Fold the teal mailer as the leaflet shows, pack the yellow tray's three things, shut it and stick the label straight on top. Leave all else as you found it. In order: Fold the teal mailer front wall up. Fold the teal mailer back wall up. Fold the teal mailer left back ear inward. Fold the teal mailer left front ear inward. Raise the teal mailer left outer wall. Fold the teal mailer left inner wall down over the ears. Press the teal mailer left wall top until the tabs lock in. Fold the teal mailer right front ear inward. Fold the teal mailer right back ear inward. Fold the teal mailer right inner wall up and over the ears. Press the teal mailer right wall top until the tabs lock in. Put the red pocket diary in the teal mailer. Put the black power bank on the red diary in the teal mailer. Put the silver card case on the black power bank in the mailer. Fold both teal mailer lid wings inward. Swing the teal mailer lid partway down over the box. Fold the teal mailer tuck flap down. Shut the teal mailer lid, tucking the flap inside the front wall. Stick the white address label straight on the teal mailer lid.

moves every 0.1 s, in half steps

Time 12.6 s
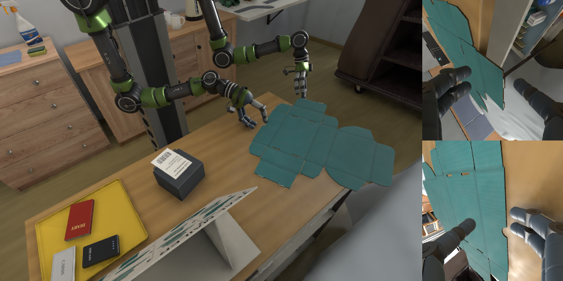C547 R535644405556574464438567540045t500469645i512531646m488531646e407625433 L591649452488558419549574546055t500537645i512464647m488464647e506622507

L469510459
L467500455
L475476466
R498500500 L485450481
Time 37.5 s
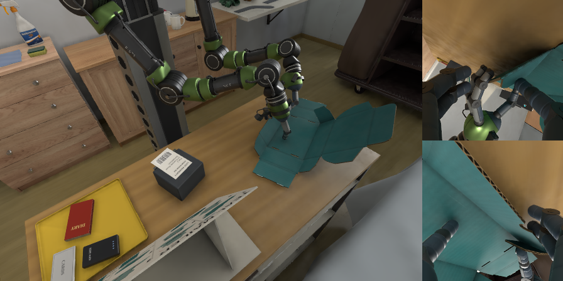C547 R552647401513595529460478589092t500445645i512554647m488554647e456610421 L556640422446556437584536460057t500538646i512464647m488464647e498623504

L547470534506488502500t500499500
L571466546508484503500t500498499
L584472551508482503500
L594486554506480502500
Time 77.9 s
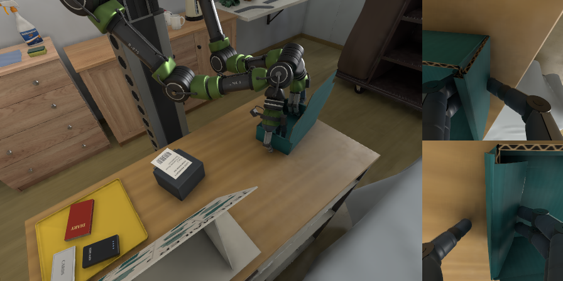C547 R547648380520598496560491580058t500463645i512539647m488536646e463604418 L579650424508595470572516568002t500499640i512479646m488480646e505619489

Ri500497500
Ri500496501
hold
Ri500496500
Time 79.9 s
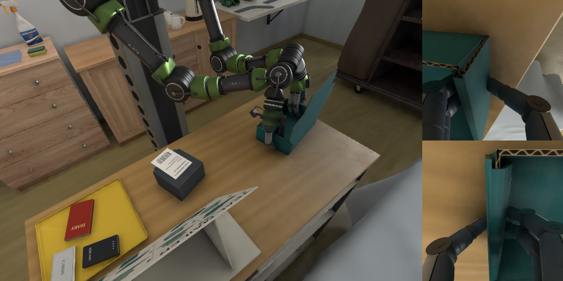C547 R546648380520598495560492580021t500486646i512525648m488522650e463605418 L580650424508595470572516568002t500499640i512479646m488480646e505619489

R475500516491514489500t500529483i500472489m500466484 L498498504504500494500
R477500514493512487500t500533480i500472488m500465483
R485500509501508488500t500530481i500476490m500469485 L498500504502500496500
R492498503507504487500t500525485i500483493m500477489 L496500500
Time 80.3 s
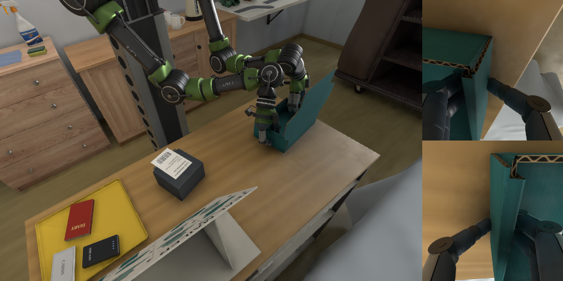C547 R543648382525596490564491576003t500492643i512514644m488511646e457609421 L580649425510595471572513568002t500499640i512480646m488479646e505620489

R490498495511502489500 L492500493
R483498487509500491500 L483500487502498500500
R470500474506498494500 L468500475
R459500463 L453500464500496498500
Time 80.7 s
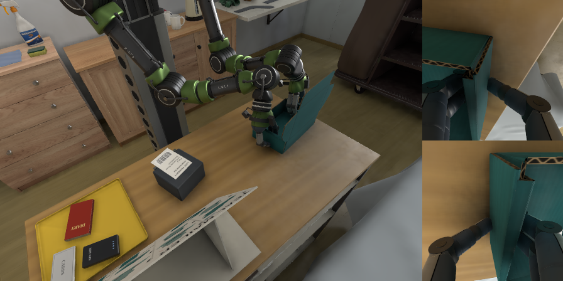C547 R541649380530595495564484575003t500493642i512514644m488512647e454611420 L578650423510596472572513568002t500499640i512480646m488479646e505619489

R449502456500498500500t500524486i500482492 L443500457500496498500
R446502452498498502500 L438500453500494498500
R446502452496496502500 L438500453
R447502454496496502500 L441500455500496500500
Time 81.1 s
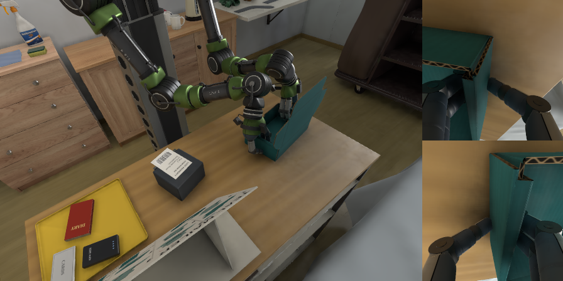C547 R533649373530595495563484576003t500493643i512514644m488512647e448614418 L569650416511595472571512570002t500499640i512480646m488480646e502620487

R462500467t500523486i500481491m500477489 L456500468
L475500482
hold
hold
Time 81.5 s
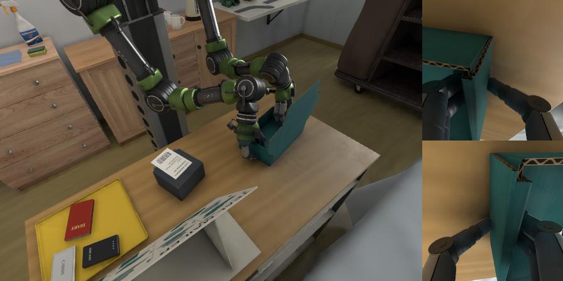C547 R528649368530595495562485577003t500493642i512514644m488512647e445615417 L563650412511595472570512570002t500499640i512480646m488480646e501619485

R498500502
hold
Lt500488493i500511497m500512496
Rt500523487i500480490 Lt500501500i500501500m500501500
Lt500501500i500499500m500499500
Lt500502500i500497500m500497500
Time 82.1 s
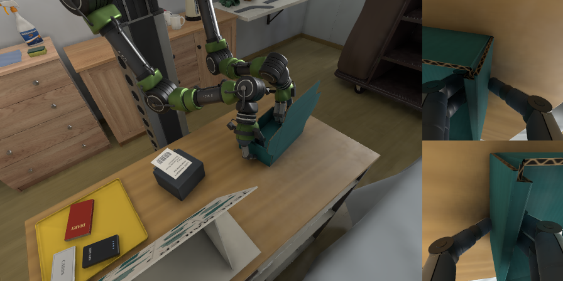C547 R528649368530595495562485577003t500493643i512514644m488512647e445615417 L563649412511595472570512570006t500502641i512479646m488479647e501619485

Lt500502500i500496500m500496500
Lt500512502i500494500m500494500
Lt500520503i500495500
Ri500479489m500478490 Lt500519503i500495500m500499500
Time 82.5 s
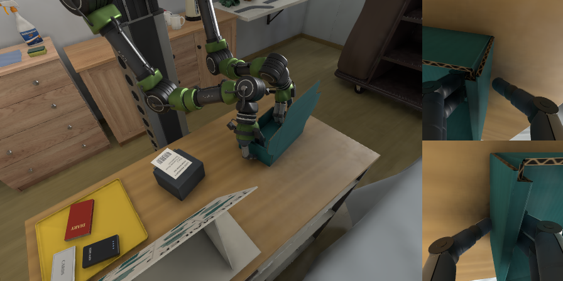C547 R528649368529595495562485577003t500493643i512514644m488512647e445615417 L563650412511596473570512571021t500512643i512474646m488473647e501619485

Lt500511502m500503500
Lt500504502i500500501m500505500
Li500503500
Li500506500
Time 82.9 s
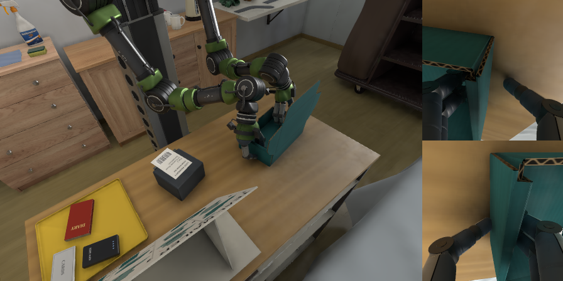C547 R528649368529595495562485577003t500493643i512514644m488512647e445615417 L563650412511595473570512571031t500523645i512472647m488477647e501619485

Li500506500
Li500504500m500501500
hold
Rt500522488i500478488 Li500502500
L498490500
L498474498502502500500i500502500
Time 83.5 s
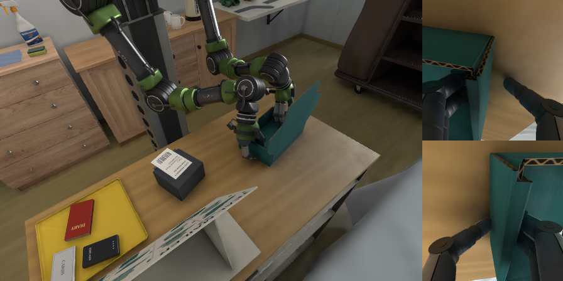C547 R528649368529595495562485577003t500493643i512514644m488512647e445615417 L563650412511595472570512571028t500523646i512477647m488478647e501619485

L498446494
L499416490504504500500
Rm500479491 L495398486502506498500
L494392479498510498500
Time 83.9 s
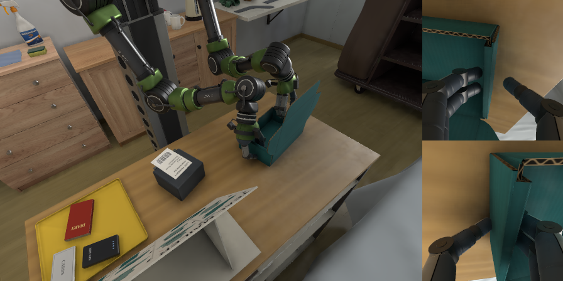C547 R528649368529595494562485577003t500493643i512514644m488512647e445615417 L563638410511596474571511569027t500523646i512478647m488478647e503617480

L484412469486512505500
Ri500477487 L476442450471510518500
L465466433457506535500
L460482423452500546500
